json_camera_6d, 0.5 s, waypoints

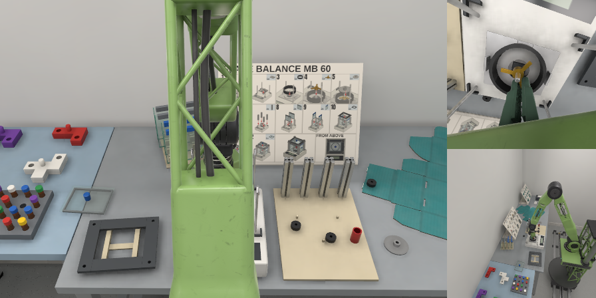R -9 134 1001, 2 77 63, -88 32 -36, 5. Base. Camera 814, -1 -77 -64
{"arm": {"position": [-0.009, 0.134, 1.001], "rotation": [0.484, 0.549, -0.682, -0.875, 0.318, -0.365], "gripper": 0.005}, "base": [0.000, 0.000, 0.000]}

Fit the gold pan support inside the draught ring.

{"arm": {"position": [-0.010, 0.135, 1.001], "rotation": [0.484, 0.549, -0.682, -0.875, 0.318, -0.365], "gripper": 0.020}, "base": [0.000, 0.000, 0.000]}
